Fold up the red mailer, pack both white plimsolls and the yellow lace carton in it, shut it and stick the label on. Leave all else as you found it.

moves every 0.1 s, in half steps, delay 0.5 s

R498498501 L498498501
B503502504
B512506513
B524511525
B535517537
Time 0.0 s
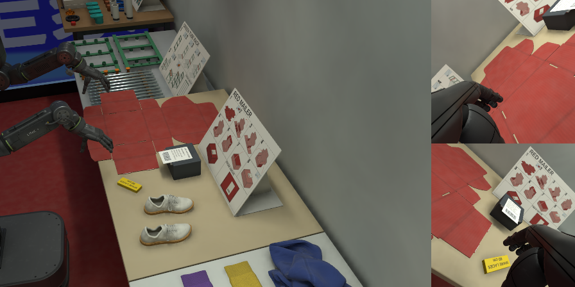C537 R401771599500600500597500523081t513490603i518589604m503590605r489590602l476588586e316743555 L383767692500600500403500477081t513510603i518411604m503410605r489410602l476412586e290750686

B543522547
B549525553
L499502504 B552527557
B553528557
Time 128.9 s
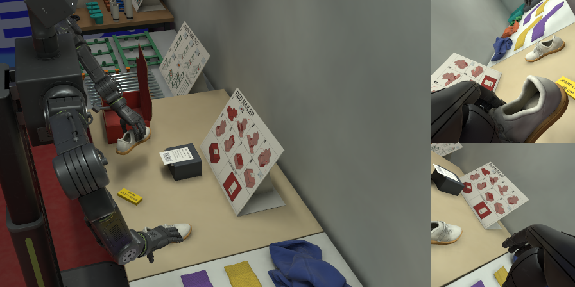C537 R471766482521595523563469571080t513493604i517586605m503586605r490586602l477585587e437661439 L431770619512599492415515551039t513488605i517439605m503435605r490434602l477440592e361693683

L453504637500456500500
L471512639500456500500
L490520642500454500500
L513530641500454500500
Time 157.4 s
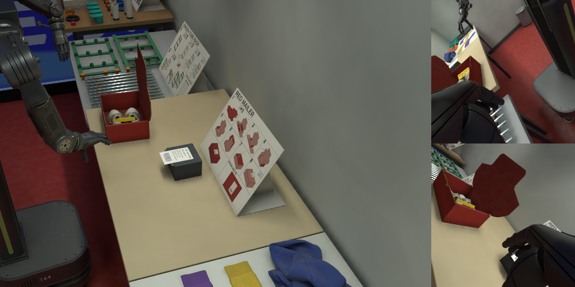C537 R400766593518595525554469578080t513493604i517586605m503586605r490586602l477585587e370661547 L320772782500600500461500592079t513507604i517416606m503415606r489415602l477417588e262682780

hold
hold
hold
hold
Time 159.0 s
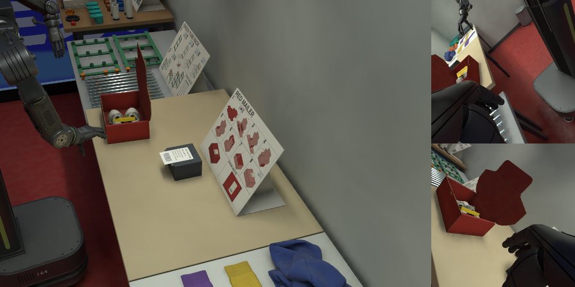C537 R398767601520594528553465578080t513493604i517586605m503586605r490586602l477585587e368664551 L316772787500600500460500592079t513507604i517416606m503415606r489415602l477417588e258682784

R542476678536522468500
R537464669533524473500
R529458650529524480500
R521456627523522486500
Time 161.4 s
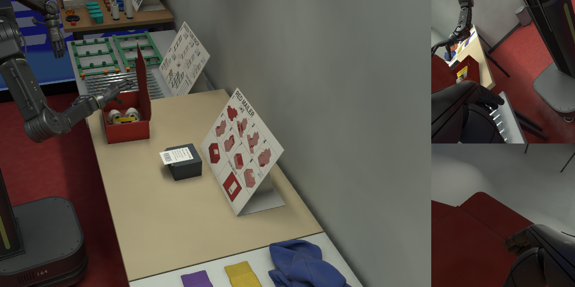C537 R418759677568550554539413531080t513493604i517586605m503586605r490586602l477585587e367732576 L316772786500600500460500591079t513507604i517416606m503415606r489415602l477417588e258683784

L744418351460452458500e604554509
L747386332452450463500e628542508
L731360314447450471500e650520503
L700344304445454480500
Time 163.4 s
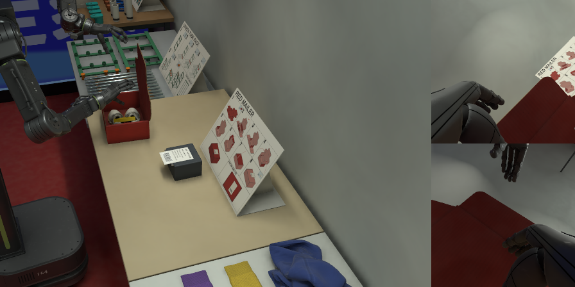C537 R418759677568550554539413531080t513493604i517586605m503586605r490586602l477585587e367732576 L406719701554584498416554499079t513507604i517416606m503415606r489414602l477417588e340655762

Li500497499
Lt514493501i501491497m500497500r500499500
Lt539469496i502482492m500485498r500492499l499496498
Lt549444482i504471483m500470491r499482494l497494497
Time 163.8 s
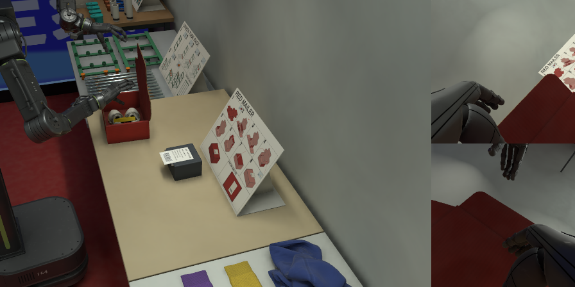C537 R418759677568550554539413531080t513493604i517586605m503586605r490586602l477585587e367732576 L406718702554584501416554498079t513507604i517416606m503415606r489414602l477417588e341652760

Lt533428466i504473480m500463483r497476489l493486489
Lt499432461i503483486m500472483r497477486l492486488
Lt482456473i502492492m500490492r497482487l493485486
Lt482479488i501496495m500497496l496492491
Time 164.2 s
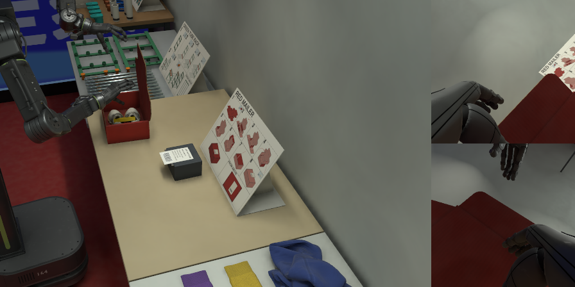C537 R418759677568550554539413531080t513493604i517586605m503586605r490586602l477585587e367732576 L406718702554584501416554498077t528499606i518408603m503410605r489412602l477416588e341652760

Lm500497497r499494494
R500500500t500504500i500499500m500497500r500497500l500498501 L503502501t496498499i500495494l499498497
R512502505t500507500i500493500m500492500r500495500l500496502 L528522504
R526506509i500491500m500495500r500495500l500496502 L556548505e527542487
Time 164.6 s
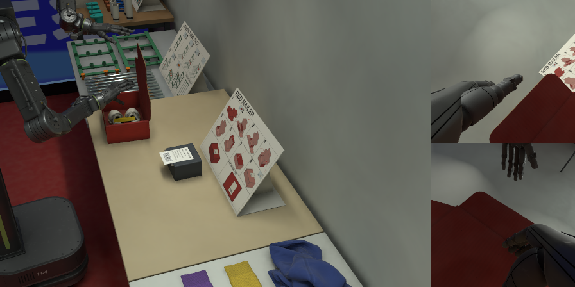C537 R418759677568550554539413531080t513493604i517586605m503586605r490586602l477585587e367732576 L406718702554584501416554498028t556420567i522385588m503373589r486384588l469402578e341652760

R537508511t500506500i500497499m500495500r500495500l500496502 L568572508m500500499e534560483
R542508512t500504500i500497500m500496500r500495500l500496502 L561582508t500499500e527584493
R542508512t500506501i500499500m500498500r500496500l500497501 L537582505m501500500
R537508511t500502500i500497500m500498500 L514572504e507586508
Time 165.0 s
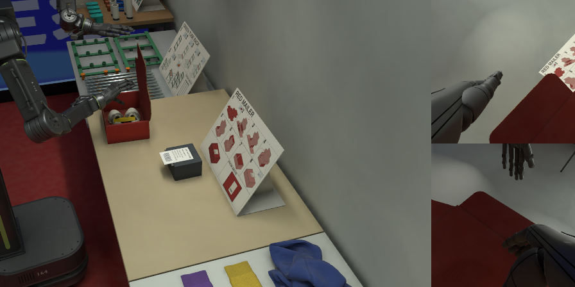C537 R418759677568550554539413531074t513496604i517583606m503583605r490583602l477583589e367732576 L408720702554584502416554498024t546413563i522382585m503371585r485378582l467399574e342654760

R523504507 L494546500e501564508
Rt500499500 L480524496e493544513
L463516491e493528511
L452520486i501500499
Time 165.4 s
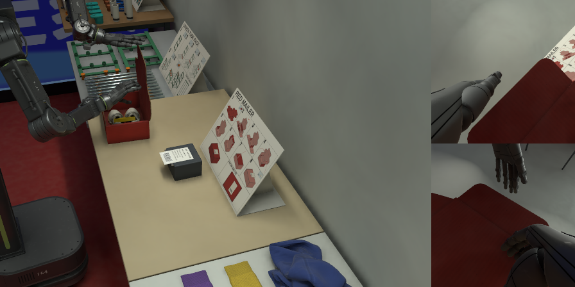C537 R426761679568550554539413531062t513503604i517577605m503577605r490577602l477578591e370733580 L419733703554584502416554498024t547413563i522382584m503371585r485378582l467399574e347667758

L447530485i501503503l499501500e491536511
R499502496r499500501 L445542486i501501501e485560513
R480512469 L448556487i501504503m499501501l499503503e478582515
R464520438 L453568490i501504503l498504503e469596516
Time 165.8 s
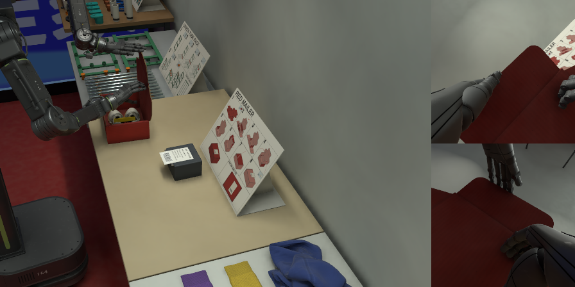C537 R429762680568550554539413531060t513503605i517575605m503576605r490576602l477577591e371733582 L418739703555583502417555498025t546413563i522379581m504371586r485378582l467396571e347674759

R477518409 L464574499i501504504r500501502l498504503e461598516
R504508394r500500499 L472572505i500504503r500500501l497502500e454594514
R521500388 L482566508i500501498l498501498e455582510
R526498397 L489560506i499499496e463570501
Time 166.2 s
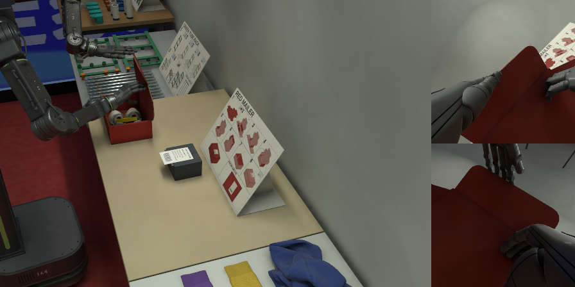C537 R428762678568550554539413531060t513503605i517575605m503576605r490576603l477577591e370732581 L407744700557582502418557499027t546413563i522377579m504370584r485377581l467395569e344684762

R518498431 L497556505i499499496l499499497e477550495
R509500468 L506554505i499498496r500502502l499498496e490536488
R502500493 L514550506i499498499m501501501r500503503l500500499e498526486
L517540507r500503503l501499500e502516487
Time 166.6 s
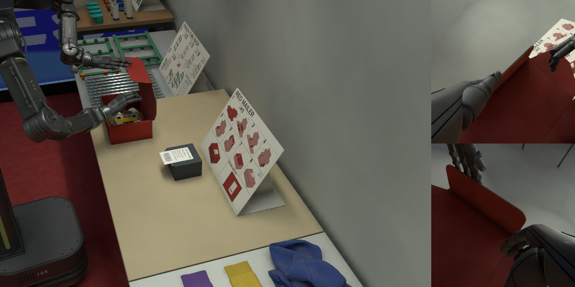C537 R427765660568550554539413531060t513503605i517575605m503576605r489576602l477577591e368724569 L402756699555583502417555499024t546413563i524381583m503371586r485378582l466398573e337701764

L508506504i500499501m500503503r500502502l501499500e502498499
L492468501i500502503m500504504r500503503l501500503e502480512
L482442497l501501502e502468518
L480430496m500503504e500464521
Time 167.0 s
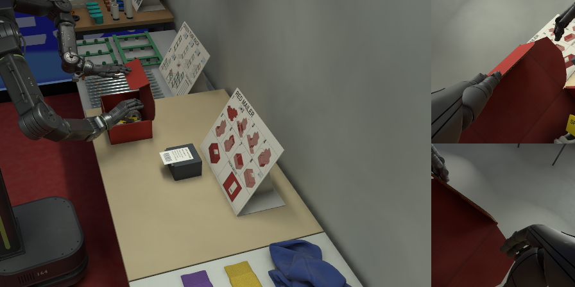C537 R429765651568550554539413531060t513503605i517575605m503576605r489576602l477577591e369719565 L403764700555583502417555499026t546413563i523379578m503369583r485376580l465396569e334708763

L488428495r499502502e505462515
L496428495r499502502l500502502e508462512
L504428492m500499499r500499500l500499498e511460509
L501430496r500498499e507460510
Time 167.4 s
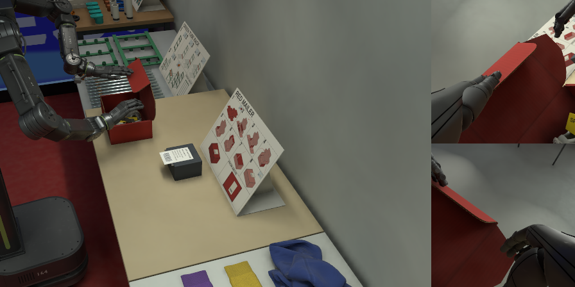C537 R430765651568550554539413531060t513503605i517575605m503576605r489576602l477577591e369719565 L403763700555583502417555498025t546413563i523379580m504371585r486378581l466395570e334707764

L476448518e485466526
L446468542r500500499l499498497e454476546
L427480561e432480557
L425486561e425484555
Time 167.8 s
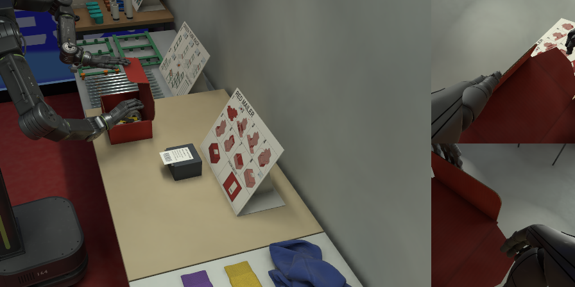C537 R430765651568550554539413531060t513503605i517575605m503576605r489576602l477577591e369719565 L402752699554584502416554498024t546413563i523380581m504373587r485380583l467399575e335702766

L446492542r500501500e445488538
Lr500501500
L493498504r500498497
L500500500500500500500
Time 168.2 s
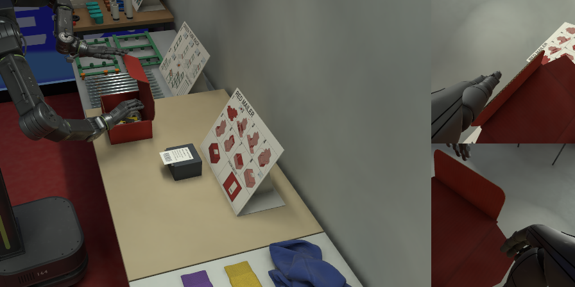C537 R430765651568550554539413531060t513503605i517575605m503576605r489576602l477577591e369719565 L396742705554584501416555498024t546413563i523380581m504371586r485379584l467399574e329695773

hold
hold
hold
hold
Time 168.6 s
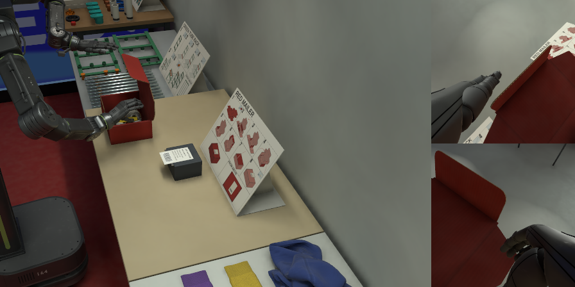C537 R429765651568550554539413531060t513503605i517575605m503576605r489576602l477577591e369719565 L389741710555584501416555498024t546413563i523380581m504371586r485383587l467399574e322694778

L496498501
R497498503 L495498504
hold
hold
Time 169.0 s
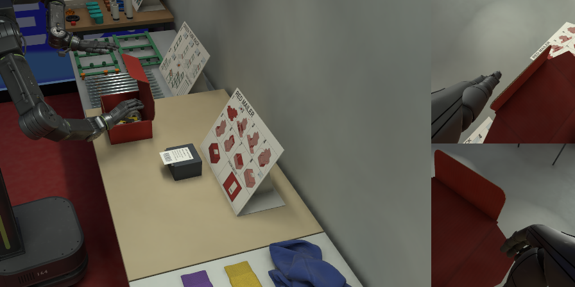C537 R430765651568550554539413531060t513503605i517575605m503576605r489576602l477577591e369719565 L389741710555584501416555498024t546413563i523380581m504371586r485381586l467399574e322694778

hold
hold
Lt501500500i500500501r500496496
Lt512510506i499505507m500503503r500497496
Lt520533520i497514514m500513511r501503503l501499499
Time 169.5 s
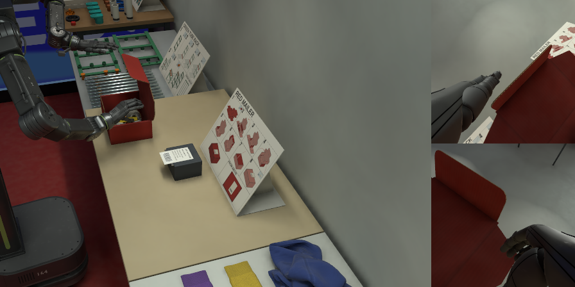C537 R429765652568550554539413531060t513503605i517575605m503576605r489576602l477577591e369719565 L389741711555584501416555498024t546413563i523380581m504371586r485381586l467399574e322694778

Lt508558535i496521518m499523516r502517513l503504504
Lt476575537i496522515m499531515r503524516l507509509
Lt451570523i498519510m500524509r503524513l508511510
Lt455544509i499512506m500516504r502516507
Lt474523498m500507501l503505504
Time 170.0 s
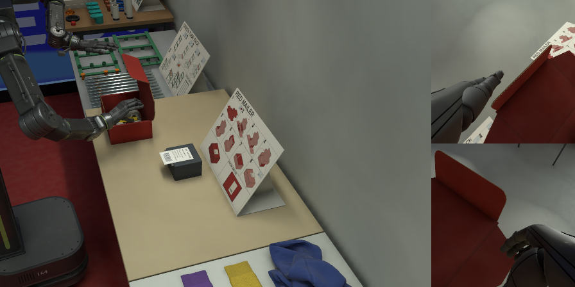C537 R429765652568550554539413531060t513503605i517575605m503576605r489576602l477577591e369719565 L389741711555584501416555498027t552417565i522382585m504373588r485379583l467399574e322694778

Li500502501
Lt496504499
hold
hold
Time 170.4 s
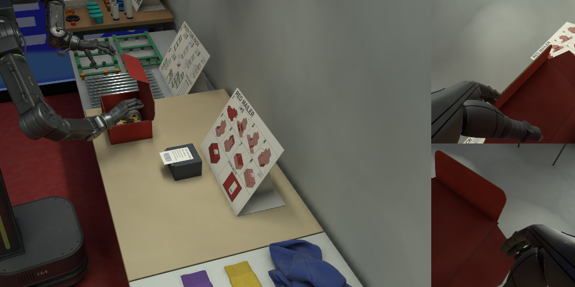C537 R429765652568550554539413531060t513503605i517575605m503576605r489576602l477577591e369719565 L389741711555584501416555498081t523502606i518409603m503407605r489406601l475411585e322694778

R506496498488486489500 L488510516511516494500t500490501i500505501m500506500r500507500l501504502
R516492497476470476500 L481522533524534488500t500487501i500511501m500512500r500512500l501508504
R522490495469460468500 L481530546531546486500t500488501i500512501m500512500r500513500l501508504
R524492497466458467500 L487532552533548485500i500505500m500505500r500506500l500506503
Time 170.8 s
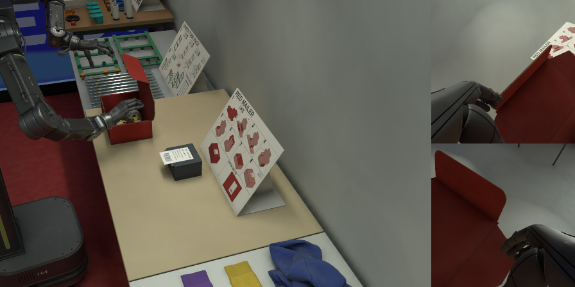C537 R429765652568550554539413531060t513503605i517575605m503576605r489576602l477577591e369719565 L389741711555584501416555498081t513511603i518411604m503410605r489410602l476412586e322694778

R523492495464458467500 L498532553534548487500t500496500r500503500l500501501e434490523
R525492494464458467500 L506530553534548487500t500485499i500513500m500511500r500513500l500512502
R525492494465458469500 L514526552533548485500t500496498i500508500m500509500r500507500l499505501
R523492495467458469500e542460514 L520524550533548485500t500504499i500500499m500501500r500499500l500499500
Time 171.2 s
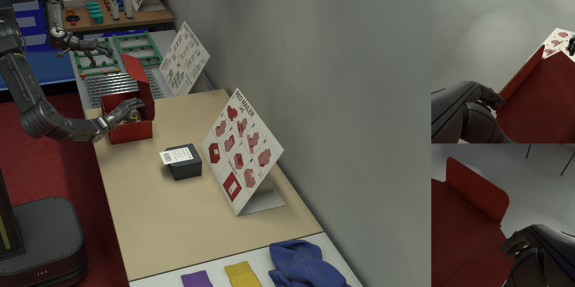C537 R431764651566549557528414542060t513503605i517575605m503576605r489576602l477577591e370717564 L388744714558581502419558513071t513502604i518419606m503418605r489418602l477417588e317693780

R523492495467460469500e548456518 L524524549531546486500i500494500r500493500l500494499e479512500
R522490497467460469500e552450525 L526524548534546487500e504500499
R524490497467460469500e556442532 L528524550534544487500i500498500e541472496
R523490495466458467500e559436540 L532522547536546487500e572446490
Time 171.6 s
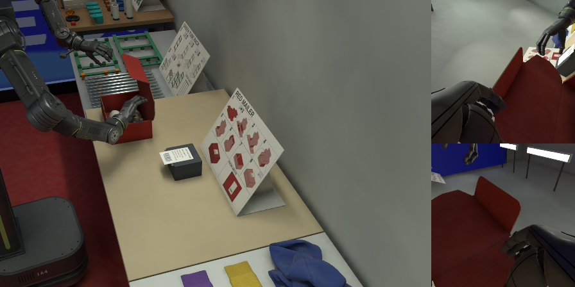C537 R437763651560549564492425565060t513503605i517575605m503576605r489576602l477577591e378709565 L389749724567574499437557552046t513488605i518431606m503429605r489431602l477429592e303691786

R525490494464458467500e556436545 L535518544534548487500e591438482
R525488494464458467500e551440547 L536516541534550487500
R525488494464458467500e545446549 L538512540534550487500
R525488494464458467500e539448551 L541510537536548487500
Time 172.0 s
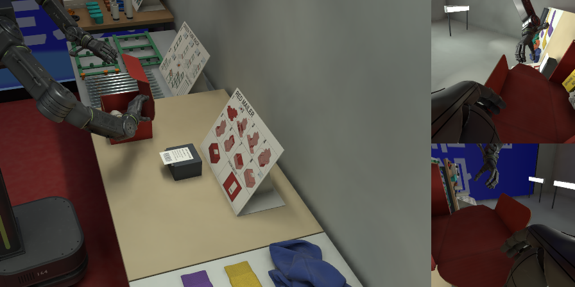C537 R440762650554551567465441573060t513503605i517575605m503576605r489576602l477577591e384703567 L393753732572570494457550575059t513496604i518425606m503424605r489424602l477422591e301692786

R524488497464460467500e542446560 L544508534536548487500
R523488499467460469500e540446567 L548508533534546487500
R516490499476472476500e529460552 L551506530534546487500
Re516480531 L552504525533544485500
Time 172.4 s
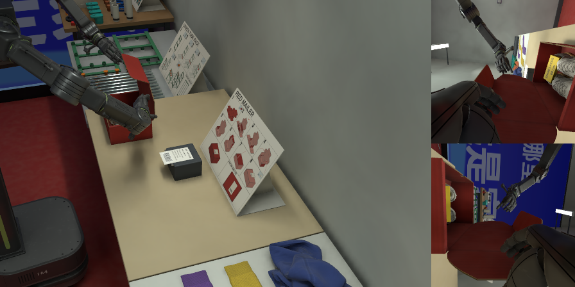C537 R445761649547555569436467570060t513503605i517575605m503576605r489576602l477577591e394692575 L401757740575565486487535593060t513497604i518424605m503424605r489424602l477423591e315682783

L536500516524532490500
hold
R496498499 L501496502504504499500
hold
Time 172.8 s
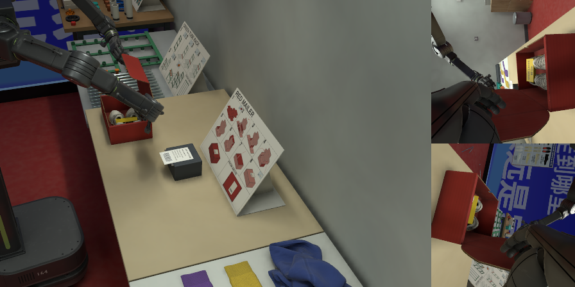C537 R450759649541561568415498553060t513503605i517575605m503576605r489576602l477577591e402681586 L411759747574562476522511597060t513497604i518424605m503424605r489424602l477423591e333680773

hold
R493498530497500505500t500501500i500498500m500498500r500497500l500496501 L512500473499498503500t500497500i500503500m500502500r500502500l500502501
R490498554496498508500t500504500i500495500m500495500r500494500l500492501 L523500447498498507500t500494500i500505500m500505500r500505500l500505501
R483498560i500495500m500495500 L522500436t500494500i500505500r500505500
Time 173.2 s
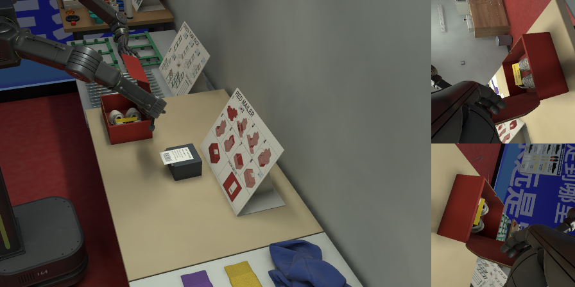C537 R450759648541561568414500552060t513503605i517575605m503576605r489576602l477577591e403679587 L416759749573562472536500593060t513497604i518424605m503424605r489424602l477423591e339682768

R477498545499500503500t500504500i500495500m500495500r500494500l500494500 L509498449t500495500i500505500m500505500r500505500l500505500
R470496524500508500500t500504500i500495500m500495500r500495500l500495500 L491496465498492501500t500495500i500505500m500505500r500505500l500504500
R463496508500516500500t500504500i500495500m500495500r500495500l500495500 L475496474500484500500t500495500i500505500m500505500r500505500l500504500
R457496497500522500500t500504500i500495500m500495500r500495500l500495500 L464496478500478500500i500505500m500505500r500505500l500504500
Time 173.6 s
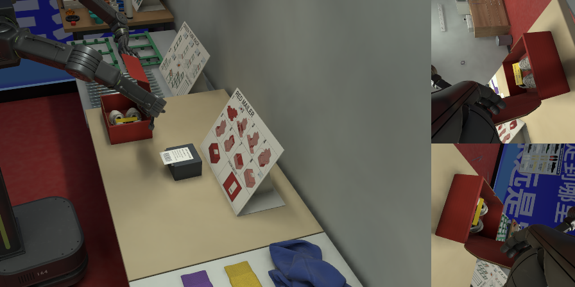C537 R449759653539563567414499551057t513504605i517573605m503574605r489573602l477573592e404679590 L418759745572563472535501593056t513495604i518427605m503426605r489426602l477425592e341682766

R455496496500526500500t500504500i500495500m500495500r500495500l500495500 L462496479500474500500t500501500i500505500m500505500r500505500l500504500
R456496499500528500500t500504500i500495500m500495500r500495500l500495500 L462496474500472500500i500505500m500505500r500505500l500504500
R455496504500528500500t500499500i500495500m500495500r500495500l500495500 L467496469500472500500i500505500m500505500r500505500l500504500
R453496511500528500500i500495500m500495500r500496500l500501500 L470496463500472500500i500505500m500505500r500499500l500504500
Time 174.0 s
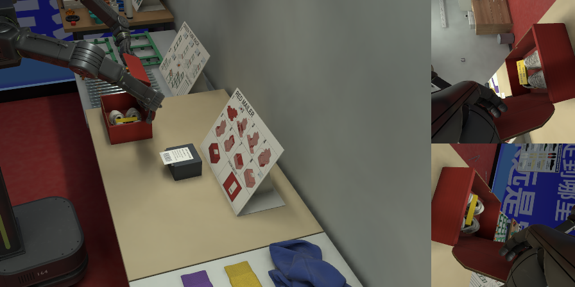C537 R445759658541564565416498555046t513509605i517567605m503568605r489567602l477566592e404677589 L418759737573564475531502595043t513489604i518433605m503432605r489432602l477431592e341679766

R452496520500530500500i500495500m500495500r500496500l500502500e484506469 L472496458500472500500t499498500i500505500m500506500r500498500l500504500
R454496527500530500500t499501500i500495500m500495500r500496500e481522474 L479498452502472499500t499498500i500505500m500506500l500505500
R458496532498528501500i500495500m500495500r500496500 L484498450500472500500i500505500m500506500l500499500
R464498532498524501500t498503500i500495500m500495500r500501500 L491500457501474502500i500505500m500506500l500498500
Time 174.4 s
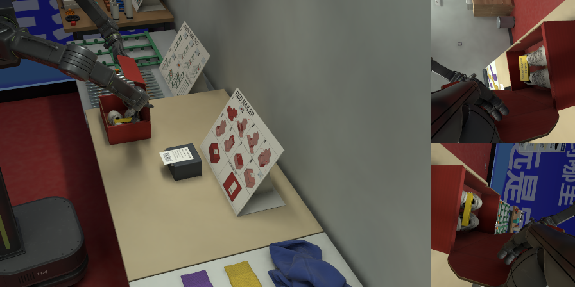C537 R439759658550564558426498567039t513510605i517561605m503563605r489562602l477561592e400676582 L412759734576564486517502599041t513491604i518438605m503438605r489437602l477435592e335676771

R471498534500522500500t498503500i500495500m500495500 L497500463500476500500i500505500m500506500
R475500533499518498500i500495500m500495500 L502502468502480499500i500505500m500506500
R482498529499518498500t499503500i500495500m500495500 L505502471502480499500i500505500m500506500e465606482
R490496522499518498500i500495500m500495500e463584491 L507500475499482498500i500505500m500506500e474590477
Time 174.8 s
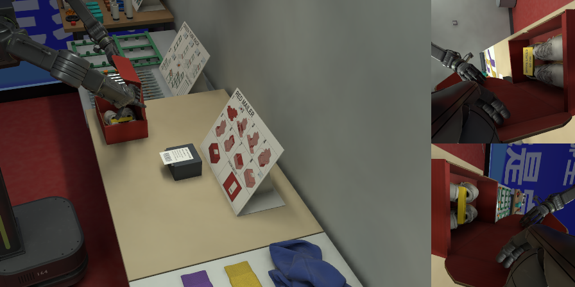C537 R432758660560564547440498580041t514502604i517555605m503557605r489557602l477562592e396677575 L408758727577564500499501600037t512494604i518444605m503444606r489436602l477441592e327680777

R495498518500514500500i500494500m500494500e475564500 L507500481499486498500i500505500m500506500e485570478
R497498511i500494500m500494500e484542503 L507500487i500506500e493542483
Rt499508500i500497499m500499499e492522502 L503502495t501488500i500503499m500501499r500501500e496526489
R501500502501502497500t500520499i500493497m500498498r500498500l500499500 Lt501476498i499507496m500503497r500502500l500501500
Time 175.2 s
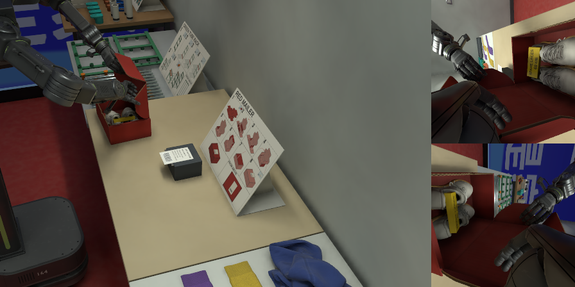C537 R427758666566565538450499587035t514503604i517550605m503551605r489559602l477562592e390690569 L408758720575565512485500599030t512494604i518450605m503452606r489436602l477438592e319696779

R500500500t501531496i499489494m500496497r500497499 Lt502466494i499512493m501505496r500504499
Rt502530494i499489494m500495497r500497499l500498500 Lt503468492i499510493m501505497
Rt501526492i500492495m501494497r500497499 L499500498t503474491i499508496m501508497r500503500l500501500
Ri499488494m501491498 Lt502481493i498510496m500507498r500502500
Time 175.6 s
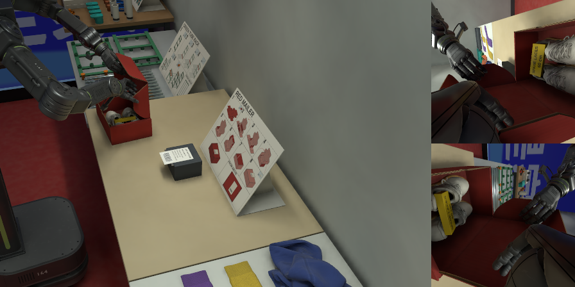C537 R426758669568565533457500590027t514504604i517543606m503544606r489559602l477562592e385702568 L409758718574565517478500597026t513495604i518456606m503458606r489436602l477438592e315709776

Ri498485493l500498500 Lt502481493i498512495m501508498r500502500l500501500
Rt501518493i498484492m500493499 Lt502478492i498513494r500503500l500501500
Rt501521492r500499500 Lt503476491i498512493
Rt501524491l500498500 Lt503475490r500502500l500501500
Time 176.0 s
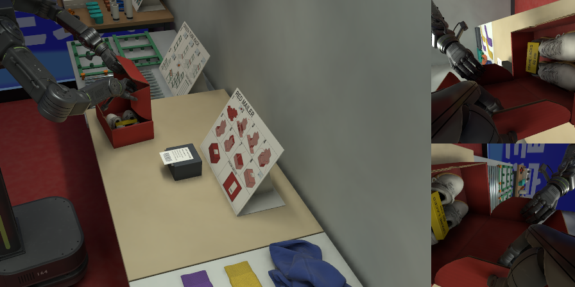C537 R427758669569564533458499591001t515525603i517536602m503540602r489556601l477561592e384704568 L409758718574565517477500597000t513474602i518464601m504462602r489440601l477439592e314710775

Rt501525490m500497498 Lr500503500l500501500
Rr500499500
R496502499501496497500 L499502492501494497500
R491506497504492492500 L499504484503482491500i498510494r500502500l500502500e476574465
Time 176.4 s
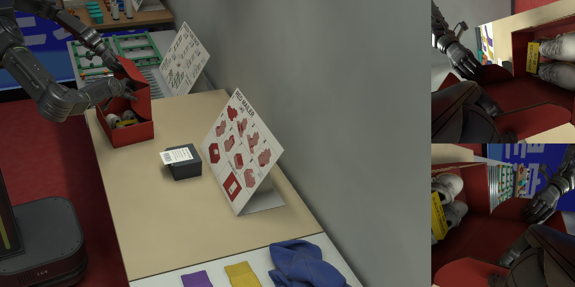C537 R426758669569564533458499591000t514524603i517535603m504534603r489555601l477559592e384704568 L409758718575564517477500597000t513476603i517466602m503464604r489443601l477440592e314710775

R487508493505490488500 L499506477504472486500e463606443
R485508492506488486500m500496498r500499500l500499500 L503502470503468482500t503474489r500502500e451638406
R485508492506488486500 L508494466504470480500e432676331
R487508493506488486500 L505494475505470482500r500502499l500502500e412692228
